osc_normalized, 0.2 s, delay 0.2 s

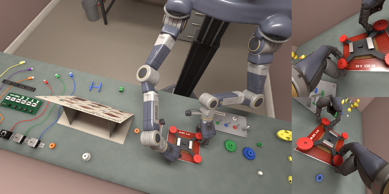R 612 -39 47, 0 0 -100, 0 100 0, 46, tips 15 16 124, 24 77 125, 7 78 125, -10 40 66, -21 39 60. L 474 100 48, 0 0 -100, -87 -50 0, 47, tips 15 -15 124, 24 -77 125, 7 -77 125, -10 -40 66, -22 -39 60. Base. Camera 789 -143 921, -45 -12 -88, -32 95 3

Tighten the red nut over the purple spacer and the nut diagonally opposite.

[-0.005, -0.002, 0.002, 0.001, 0.001, -0.015, 0.26, 0.000, -0.018, 0.000, 0.000, -0.026, 0.000, 0.000, -0.016, 0.000, 0.000, 0.000, 0.000, 0.000, 0.000, 0.000, 0.001, 0.003, -0.003, -0.001, 0.001, -0.023, 0.22, 0.001, 0.017, 0.001, 0.000, 0.022, 0.000, 0.000, 0.016, 0.000, 0.000, 0.000, 0.000, 0.000, 0.000, 0.000, 0.000, 0.000, 0.000]
